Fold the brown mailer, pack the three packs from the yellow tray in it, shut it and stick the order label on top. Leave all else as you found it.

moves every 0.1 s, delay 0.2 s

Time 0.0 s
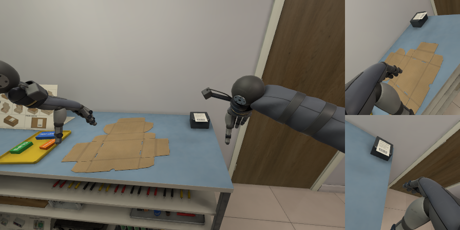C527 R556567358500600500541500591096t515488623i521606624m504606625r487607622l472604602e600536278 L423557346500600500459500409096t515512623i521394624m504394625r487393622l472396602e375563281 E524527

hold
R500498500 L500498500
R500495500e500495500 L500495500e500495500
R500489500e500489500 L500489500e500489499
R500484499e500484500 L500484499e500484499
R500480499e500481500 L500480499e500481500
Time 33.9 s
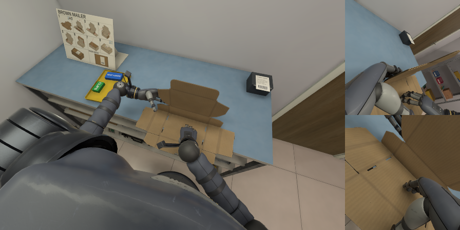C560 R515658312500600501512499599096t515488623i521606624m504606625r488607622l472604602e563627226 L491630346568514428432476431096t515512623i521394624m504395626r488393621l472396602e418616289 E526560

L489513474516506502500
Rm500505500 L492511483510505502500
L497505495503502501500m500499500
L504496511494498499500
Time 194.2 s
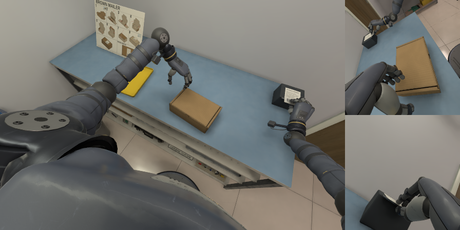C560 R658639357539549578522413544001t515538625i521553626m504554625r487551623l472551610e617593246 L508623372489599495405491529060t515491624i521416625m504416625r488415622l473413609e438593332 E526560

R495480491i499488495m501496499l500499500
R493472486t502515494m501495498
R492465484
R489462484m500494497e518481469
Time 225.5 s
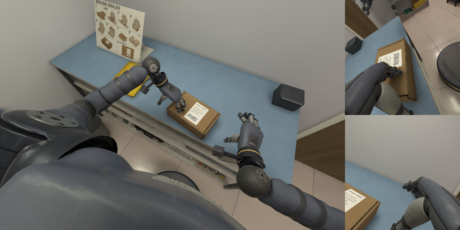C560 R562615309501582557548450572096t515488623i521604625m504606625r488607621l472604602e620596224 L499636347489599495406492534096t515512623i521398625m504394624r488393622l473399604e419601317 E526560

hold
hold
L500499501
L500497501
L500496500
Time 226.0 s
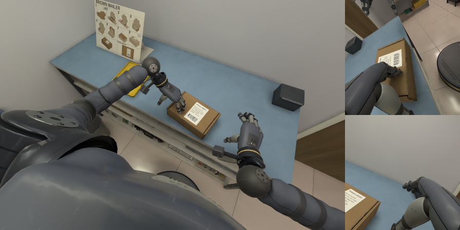C560 R562615309501582557548450572096t515488623i521604625m504606625r488607621l472604602e620596224 L499636347489599495406492534096t515512623i521398625m504394625r488393622l473399604e419601317 E526560

L500495500
L500493500
L500492500
L500494500
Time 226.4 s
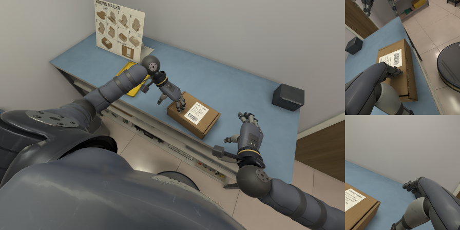C560 R562615309501582557548450572096t515488623i521604625m504606625r488607621l472604602e620596224 L499635347489599495406491534096t515512623i521398625m503393625r488393622l473399604e419600317 E526560

Lm501500500
hold
hold
hold
hold
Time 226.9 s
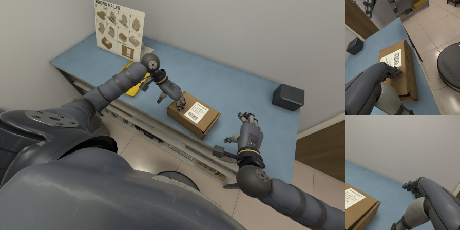C560 R562615309501582557548450572096t515488623i521604625m504606625r488607621l472604602e620596224 L499633347489599495406491534096t515512623i521398625m504393625r488393622l473399604e419600318 E526560

hold
L500505500
L500510500
L500511500
L500509500m499500500
L500506500
hold
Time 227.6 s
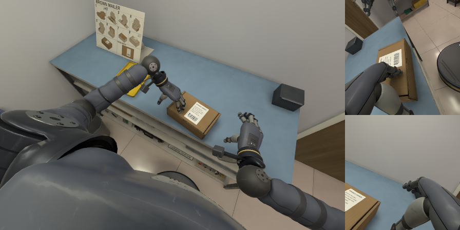C560 R562615309501582557548450572096t515488623i521604625m504606625r488607621l472604602e620596224 L499636347489599495406491534096t515512623i521398625m505394625r488393622l473399604e419600317 E526560

hold
hold
hold
L500494500
L500488500
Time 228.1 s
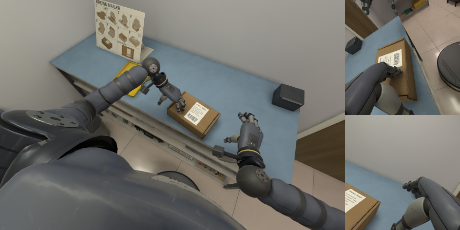C560 R562615309501582557548450572096t515488623i521604625m504606625r488607621l472604602e620596224 L499637347490599495406492534096t515512623i521398625m504394625r488393622l473398604e419601317 E526560

L500485500
L500486500
hold
L500497500
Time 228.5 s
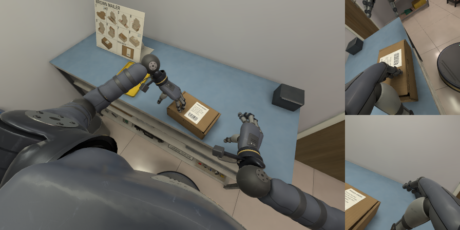C560 R562615309501582557548450572096t515488623i521604625m504606625r488607621l472604602e620596224 L499633347489599495406491534096t515512623i521398625m504394625r488393622l473398604e419600318 E526560

hold
hold
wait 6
R493502501502500498500t500510502i500492501m500492500r500492500l500494503 L498490501t500490502i500505500m500508500r500507500l500505503
R486504503504500496500t500515501i500488500m500488500r500488500l500491505 L498481502500500499500i500510500m500512500r500512500e500497503
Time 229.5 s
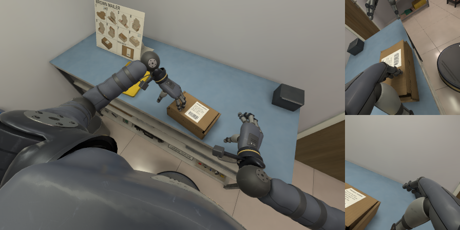C560 R562615309501582557548450572096t515488623i521604625m504606625r488607621l472604602e620596224 L499631347489599495406491534096t515512623i521398625m504394625r488393622l473398604e419599319 E526560

R479507505506501493500i500490500m500488500r500488500l500490505 L502483506500499493500m500512500r500512500l500505503e499501499
R474508506508502492500i501495498m500490500r500490500 L507493508499499486500t500495500m500505500r500505500l499503501
R471509507509502491500t501505500m500495500r500495500l500496502e471524517 L509499509498500483500m500504500r500504500
R471509508510502491500t500513500i500482500m500486501r500480500l500490502e471520517 L510502508499500482500t500497500r500502500
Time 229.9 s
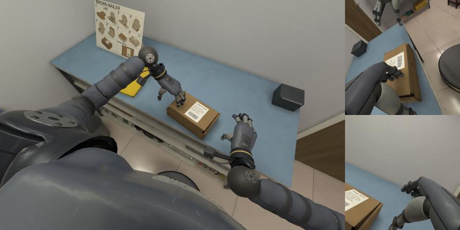C560 R557616311506579561546443569079t514499624i520592626m504596625r488596622l472595607e614601227 L499625348493600495406495533082t515503625i521408627m504404625r488404622l473404607e418598319 E526560

R471510508510501491500t500507498i500490500m500491500r500491500l500493501e471519516 L511502508499500482500i500502500m500501500
R471510508510501491500t500498499i500501500m500501500r500502500l500501500e470518516 L511503509499500482500t501486501i500508501m500504500
R472510509509502491500t500493499i500509500l500504500e470515516 L510502510499500482500t500497500i500502500m500501500
R472510511509502491500m500506500e470512516 L510503509499499482500t501488500i500506500m500504500
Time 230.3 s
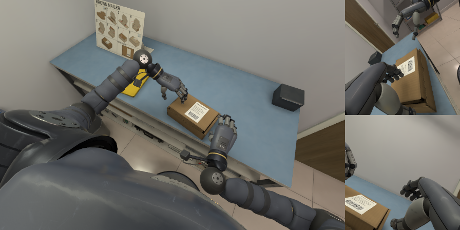C560 R545620314517568572539429558055t515511625i521580626m504583626r488580622l473586609e602611234 L504625352519598493408521533077t515500625i521408625m504408625r488407622l472406607e419603315 E526560

R472511511510501491500l500501500 L511503509499499483500t500506499i500495499m500499500l501502501
R472511511510501491500 L511504508499500483500
R472510513509502491500e465512507 L509506506500500486500
R472510514509502491500l500501500e464511505 L506510504500500490500l500499500
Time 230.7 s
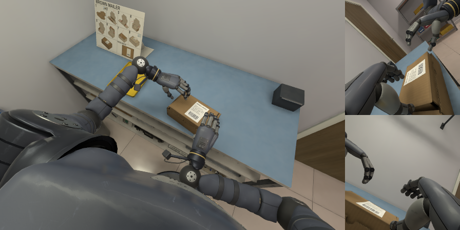C560 R533624319528553580529416546069t515505624i521589626m504589625r488590622l472590609e589617241 L510626356545589492416545532064t516491625i521414626m504410625r488407622l472406607e422608310 E526560

R473511514509501491500 L503512502
R475510513508501492500 L501512501
R480509512507501493500 L500511500500500500500
R485506509505501495500 L500509499
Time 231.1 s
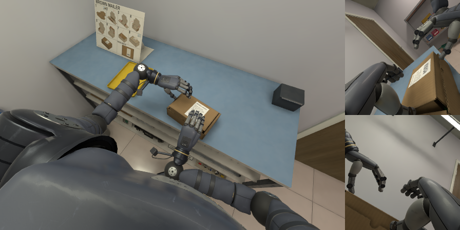C560 R521627325536537585518407532070t515504624i521589626m504589625r488590622l472591609e573621245 L513629358558581491424557532075t515498624i521408625m504409625r488407622l473407608e427612308 E526560

R493503505 L501508499
Lt500504500
hold
Lt501506500
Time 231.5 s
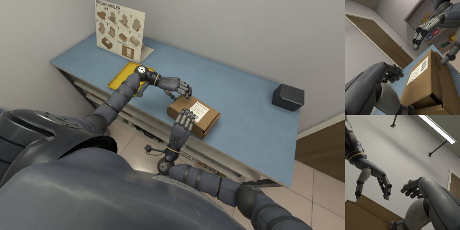C560 R515630329540527587511404525070t515504624i521589626m504589625r488590622l472592608e565621249 L513632359558581492424557532071t514494624i521408625m504409625r488407622l473406608e428612308 E526560

Lt500507500
hold
R501500502 Lt500508499
Lt501509499
R501501502 Lt501509499
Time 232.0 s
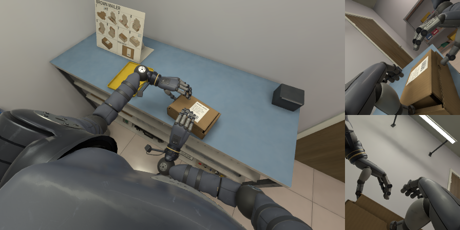C560 R515630329540528587512404525070t515504624i521589626m504589625r488590622l472592608e565621249 L513631359557582492424557532071t515495625i521408625m504409625r488407622l473406608e427612308 E526560

Lt501510499
hold
Lt500510499
R502500503 Lt500511499
R505501506
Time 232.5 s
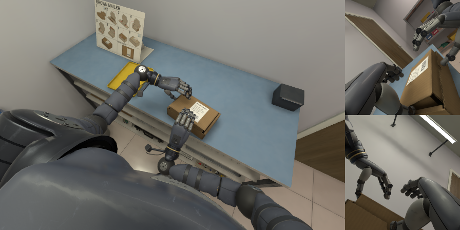C560 R515630329540528587512404525070t515504624i521589626m504589625r488590622l472592608e565621249 L513631359557582492424557532072t515496625i521408625m504409625r488407622l473406608e427612308 E526560

R507500508 Lt501512499
R506498508
R505495507 Lt501512498
R504492506
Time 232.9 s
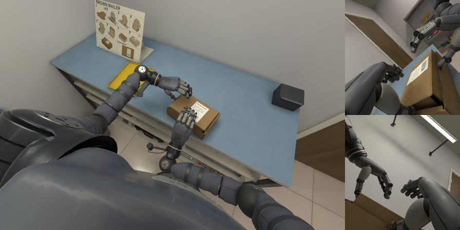C560 R517630331540528587512404525070t515504624i521589626m504589625r488590622l472592608e566621250 L513631359557581492424557532073t515496625i521408625m504409625r488407622l473406608e427612308 E526560

R504488506 Lt501512498
R504486505 Lt501513498
R504485505
R504485506e507496507
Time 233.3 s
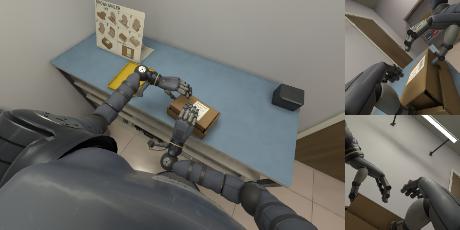C560 R518625333540528587512404525070t515504624i521589626m504589625r488590622l472592608e568620251 L513631359558581492424557532073t515497624i521408625m504409625r488407622l473406608e427612308 E526560

R503484506
R503484505
R501486503t500501501
R499488499
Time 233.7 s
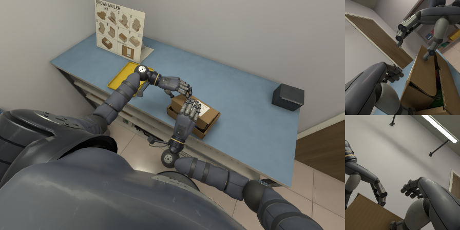C560 R519618334540528587512404525070t515504624i521589626m504589625r488590622l472592608e570619253 L513631359558581492424557532074t515498624i521408625m504409625r488407622l473406608e427612308 E526560

R495490495 Lt501511498
R492493491 Lt502511498
R492496492 Lt502510498
R495498496t500500499
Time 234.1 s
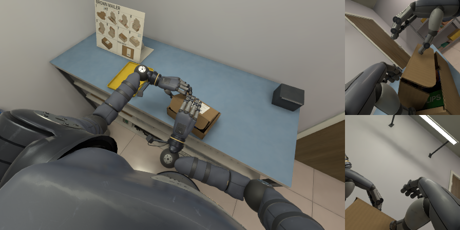C560 R518613333540528587512404525069t515505625i521589626m504589625r488590622l472592608e571618253 L513631359557581492424557532074t515498624i521408625m504409625r488407622l473406608e427612308 E526560

R499500500 Lt502509498
hold
hold
R498511498 Lt502509498
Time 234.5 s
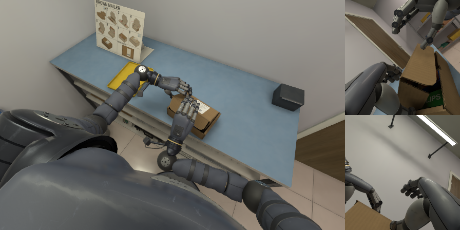C560 R516612331540528587512404525069t515505624i521589626m504589625r488590622l472592608e569619252 L513631359557581492424557532074t515497623i521408625m504409625r488407622l473406608e427612308 E526560

R496521495
R495527495e493503496
R496528497 L500506499t502509499
R501524502 Lt502510499
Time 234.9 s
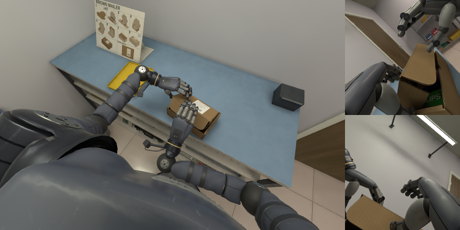C560 R515618329540528587512404525069t515505624i521589626m504589625r488590622l472592608e568620251 L513632359558581492424557532074t515498622i521408625m504409625r488407622l473406608e427612308 E526560

R506519508
R510510512
R511501513 Lt502510499
R508492511
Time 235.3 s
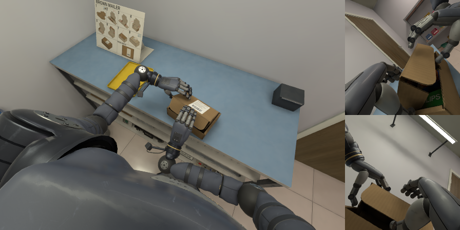C560 R516627331540528587512404525069t515505624i521589626m504589625r488590622l472592608e566620250 L513632359558581492424557532075t515498622i521408625m504409625r488407622l473406608e427612308 E526560

R504486506 Lt502511499
R499485499
R494485493 Lt503510499
R492485491 Li501501501
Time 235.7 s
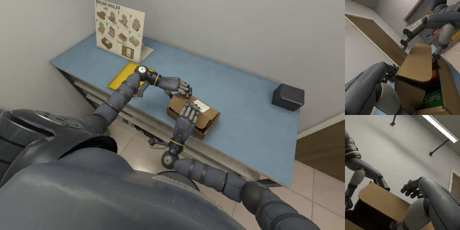C560 R519623334540528587512404525070t515504624i521589626m504589625r488590622l472592608e569619251 L513631358558581492424557532076t515499622i520407625m504409625r488407622l473406608e427612308 E526560

R492485491e499499502 Li501502501
R493485493t500501501
R494483495 Li501502500
R496482496 Lt502510499i501502500
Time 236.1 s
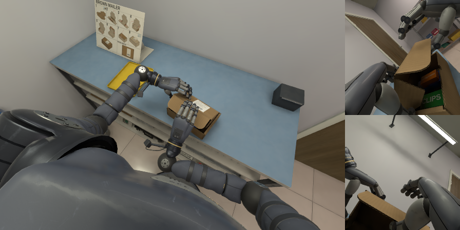C560 R516617330540528587512404525071t515504624i521589626m504589625r488590622l472592608e569620251 L513632359558581492424557532076t515499622i520407625m504409625r488407622l473406608e427612308 E526560

R498481498t500502500
R500481501t500503500
R502481503 Li501503501
R503482505
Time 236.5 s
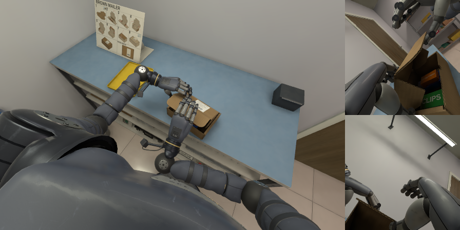C560 R514609328540528587512404525071t515503625i521589626m504589625r488590622l472592608e568619252 L513631359558581492424557532076t515499622i521407625m504409625r488407622l473406608e427612308 E526560

R505484507t500504500
R506486508e506495508
R506488507
R503494505t500504500 Li501504500
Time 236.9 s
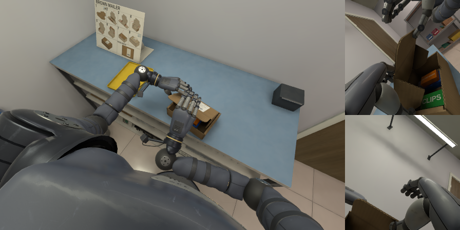C560 R516602330540528587512404525071t515503624i521589626m504589625r488590622l472592608e570618254 L513631359558581492425558532076t515499622i521407626m504409625r488407622l473406608e427612308 E526560

R501498502t500504500
Rt500504500
Li502504500
hold
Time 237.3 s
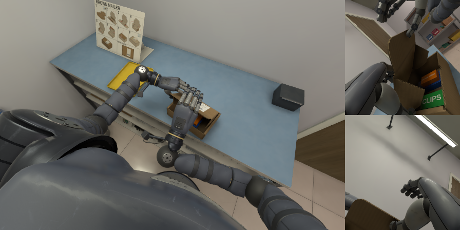C560 R517599332540528587512404525070t515504624i521589626m504589625r488590622l472592608e571617256 L513631359558581492425558532076t515499622i521407625m504409625r488407622l473406608e427612308 E526560

Li501505500
hold
hold
R501498503 Lt501509499
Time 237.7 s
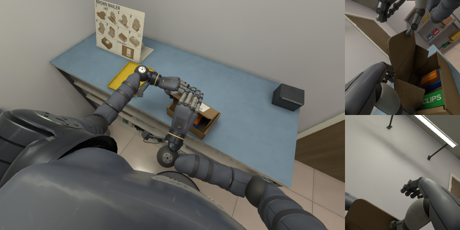C560 R517599332540528587512404525069t515505624i521589626m504589625r488590622l472592608e571617256 L513631359558581492425557532076t515499622i521408625m504409625r488407622l473406608e427612308 E526560

R503496505 Li501504501
R504495505
R504495505
R502497504 Li501505501
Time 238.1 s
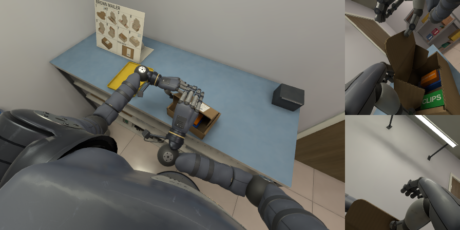C560 R518598333540528587512404525069t515505624i521589626m504589625r488590622l472592608e571617256 L513631359558581492424557532076t515499622i521408625m504409625r488407622l473406608e427612308 E526560

R500500501
R496506496
R493513492
R492518491t500502500
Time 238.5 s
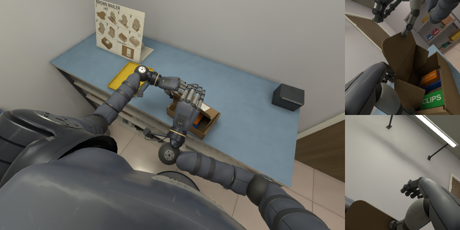C560 R518597333540528587512404525069t515505624i521589626m504589625r488590622l472592608e572616257 L513631359558581492425558532076t515499622i521408626m504409625r488407622l473406608e427612308 E526560

R492520493 Li500503500
R494522495t500499500e496503496 Li499502500
R496522497t500498500 Li499501500
R498522498 Li499498500
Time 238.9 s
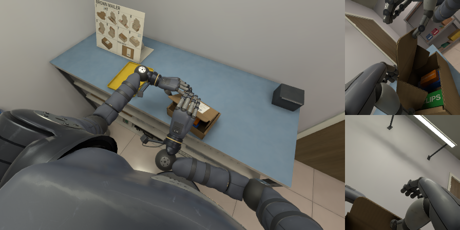C560 R515604329540528587512404525067t515507624i521589626m504589625r488590622l472592608e570618254 L513631359558581492424557532074t515499622i522412626m504409625r488407622l473406608e427612308 E526560

R498520499t500498500 Lt503510499i500497500
R499512500
hold
hold
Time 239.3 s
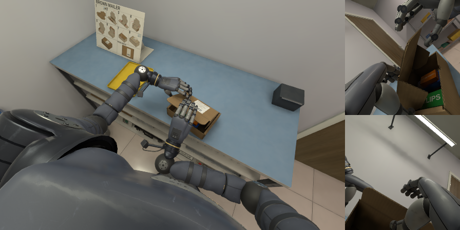C560 R514613328540528587512404525069t515505624i521589626m504589625r488590622l472592608e568619252 L513631358558581492424557532075t515499622i521410626m504409625r488407622l473406608e427612308 E526560

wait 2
R500500501t500504500i500497500m500496500r500496500l500494501
R499499500499501500500t500505500i500496500m500495500r500495500l500493501
R498499499498502501500t500505500i500496500m500495500
R498499498498502501500t500505500i500496500m500495500r500495500l500496500e492504493
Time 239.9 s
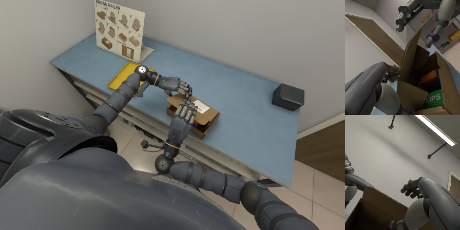C560 R514613328540528587512404525069t515505624i521589626m504589626r488590622l472590609e568620251 L513631358558581492424557532075t515499622i521409626m504409625r488407622l473406608e427612308 E526560

R499499498499503501500t500504500i500495500m500495500r500495500l500496500e491505490
R499499499499503501500t500504500m500495500r500495500l500496500e491504491
R498499499498502501500t500504500i500495500m500495500r500495500l500496500e492503495
R497499499498502500500t500504500i500495500m500495500r500495500l500496500e494502497
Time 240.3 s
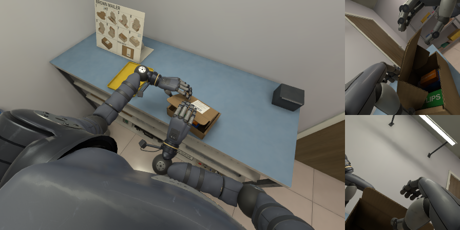C560 R514613327543530585514405527056t515511624i521583626m504582626r488583622l473583609e565621249 L513632359558581492424557532075t515499622i521409626m504409625r488407622l473406608e427612308 E526560

R498499499498502500500t500504500i500495500m500495500r500495500l500496500
R498499499499502501500t500504500i500495500m500495500r500495500l500496500
R498499499499502501500t500504500i500495500m500495500r500495500l500496500
R498499499498502501500t500504500i500494500m500494500r500495500l500496500e491503493
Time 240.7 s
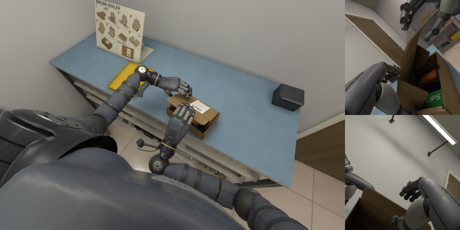C560 R513612326545533583515406529046t515516624i521577626m504576626r488577622l473578609e562622247 L513632359558581492424557532075t515499622i521409626m504409625r488407622l473406608e427612308 E526560

R498499498498502501500t500504500i500494500m500494500r500495500l500496500e489504489
R498499498498502501500t500504500i500494500m500494500r500495500l500495500e489504490
R498499499499503501500t500504500i500494500m500494500r500495500l500495500
R498499499499503501500t500505500i500494500m500494500r500495500l500495500
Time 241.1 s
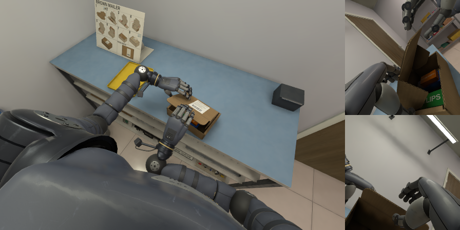C560 R512612325547535581518406530035t515520624i521570626m504569626r488571622l473573609e558623245 L513632358558581492424557532075t515499622i521409626m504409625r488407622l473406608e427612308 E526560

R499499499498502501500t500505500i500494500m500494500r500495500l500495500
R499498499498502501500t500505500i500494500m500494500r500495500l500495500
R498499498498502501500t499505500i500494500m500494500r500495500l500495500
R498499498498502501500t499505500i500494500m500494500r500494500l500494500
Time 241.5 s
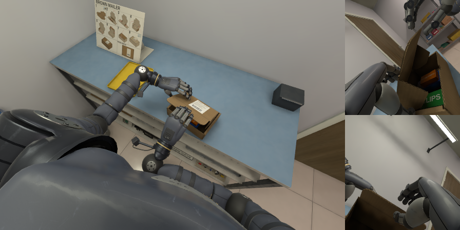C560 R511611324549538578521407532022t516525624i521563626m504562626r488565622l473567609e555624243 L513632358558581492424557532075t515498622i521409626m504409625r488407622l473406608e427612308 E526560

R498499499499502501500t500505500i500494500m500494500r500494500l500494500
R499499500499502500500t500505500i500494500m500494500r500494500l500494500
Rt500505500i500494500r500494500l500494500
Rt500505500r500495500l500495500
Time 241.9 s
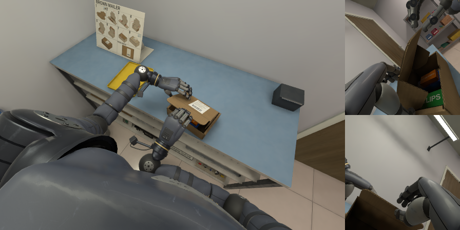C560 R511611323551540576523408533009t515531625i521556626m504555626r488558622l473560609e553624243 L513632359558581492424557532075t515499622i521409626m504409625r488407622l473406608e427612308 E526560

Rt500506500
Rt500506500
Rt500506500
Rt500503499i500498499m500499499
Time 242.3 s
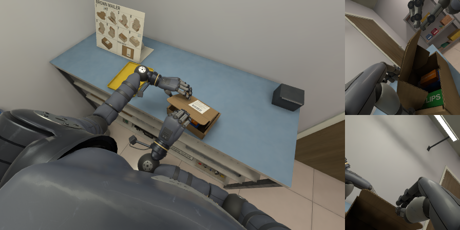C560 R510610323552541575523409533000t515537625i521551626m504551626r488552622l473554610e552624243 L513632359558581492424557532075t515499622i521409626m504409625r488407622l473406608e427612308 E526560

R499501501t501507498i500496499m500498499
Rt501506498
Rt500504499i500497499
Rt500503499m500500499
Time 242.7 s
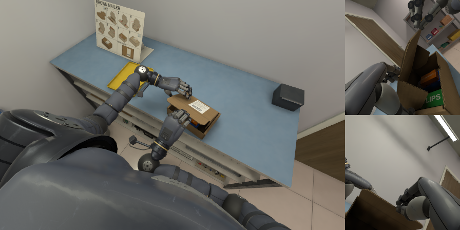C560 R510611323552540575523409533000t515540625i521551626m504550625r488551622l473553609e552624243 L513632359558581492424557532075t515499622i521409626m504409625r488407622l473406608e427612308 E526560

Rt500502499
Rt500503499
Rt501504499m500499500
hold
R502502503
R504503505
R503506504
